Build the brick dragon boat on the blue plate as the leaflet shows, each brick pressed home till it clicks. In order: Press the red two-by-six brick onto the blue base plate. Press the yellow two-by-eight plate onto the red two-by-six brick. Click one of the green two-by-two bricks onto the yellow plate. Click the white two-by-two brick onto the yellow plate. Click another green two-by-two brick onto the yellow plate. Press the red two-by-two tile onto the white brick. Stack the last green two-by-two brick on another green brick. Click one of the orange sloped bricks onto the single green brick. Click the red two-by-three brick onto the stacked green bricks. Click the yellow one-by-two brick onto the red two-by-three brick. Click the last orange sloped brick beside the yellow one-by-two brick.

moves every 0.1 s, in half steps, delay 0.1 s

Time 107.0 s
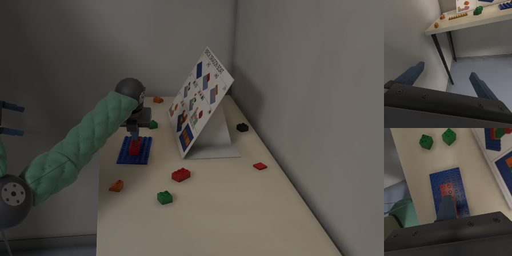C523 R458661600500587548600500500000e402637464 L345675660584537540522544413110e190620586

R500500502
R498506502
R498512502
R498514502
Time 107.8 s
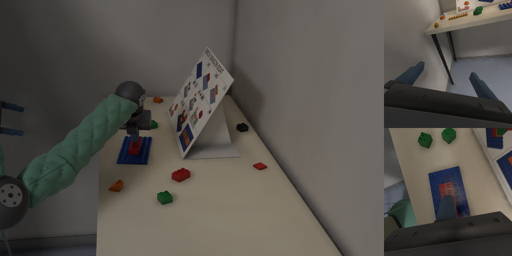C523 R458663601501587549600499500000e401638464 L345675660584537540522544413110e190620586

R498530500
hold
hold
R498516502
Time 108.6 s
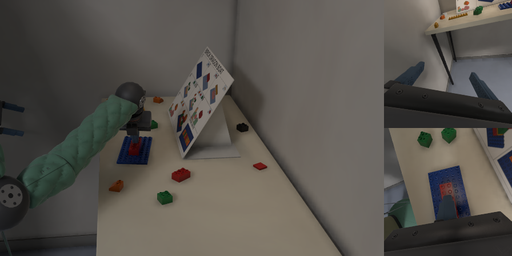C523 R458664601500587549600500500000e401638464 L346675660584537540522544413110e191620586

R494458536498496500540
R496468563500494500529
R499480584500494500500e528518582
R500492597500492500500e526520594
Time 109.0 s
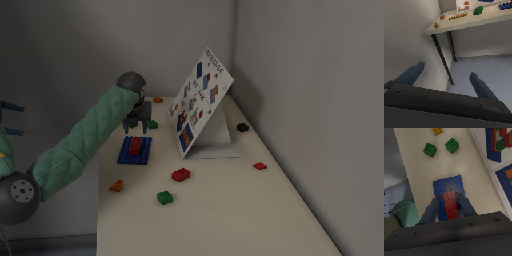C523 R457657608499587549600500502050e406638471 L345675660584537540522544413110e190620586

R498496600500492500500e528516595
R497496602500492498500e527512596
R497496602500492498500e525510596
R497498602502492500500e523506596
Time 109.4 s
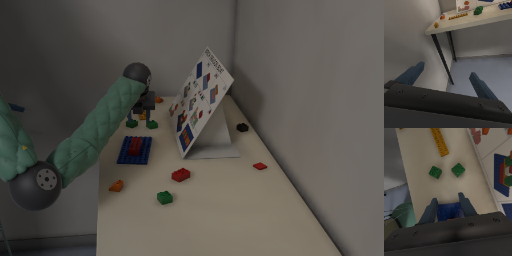C523 R458657629496587548600500508050e412642491 L345675660584537540522544413110e190619586

R499500602502492500500e521502597
R499500602500492498500e519498597
R497500602500492498500e519494597
R499498596500492500500e516492592
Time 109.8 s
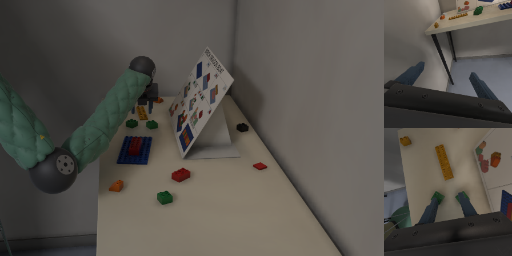C523 R458657651493587549599500514050e417642512 L345675660584537540522544413110e190619586

R498498590502492500500e513490587
R499498576502494500500e510490572
R499498559500496498500e507490557
R499496531500498498500
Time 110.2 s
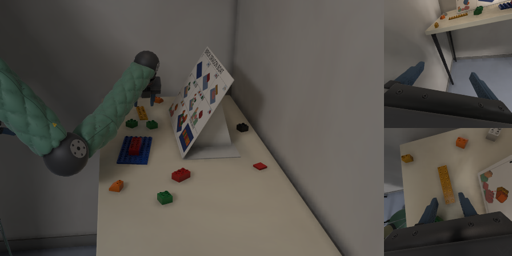C523 R458658668490587548598500520050e420640529 L345675660584537540522544413110e190619586

R498494510
R498498498
hold
hold
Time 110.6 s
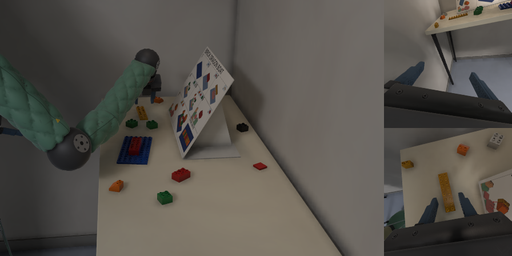C523 R458657674490587548598500521050e420639533 L345675660584537540522544413110e190619586

hold
R501498496
hold
hold
hold
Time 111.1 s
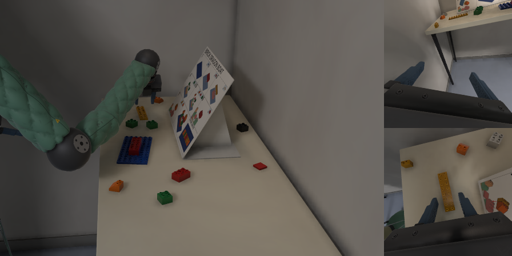C523 R458658674490587548598500521050e420639533 L345675660584537540522544413110e190619586

R492514508
R483530519500498500500
R482542527
R486544527500498500500
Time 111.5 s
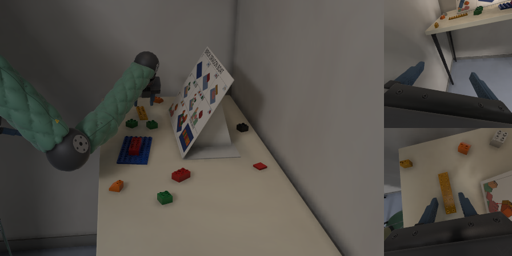C523 R456661676490587548598500521050e419640534 L345675660584537540522544413110e190619586

R491538523
R494528517
R498514510e491504514
R498506502
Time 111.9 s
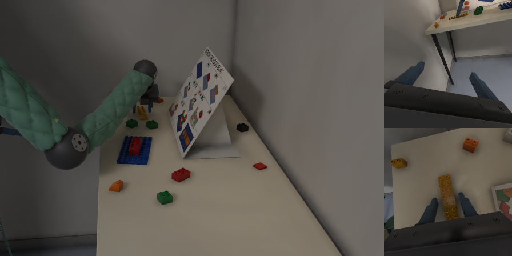C523 R455669681489587548597500522050e417641538 L345675660584537540522544413110e190619586

hold
R498498498500500500460
R498498498500500500460
R498498498500500500460
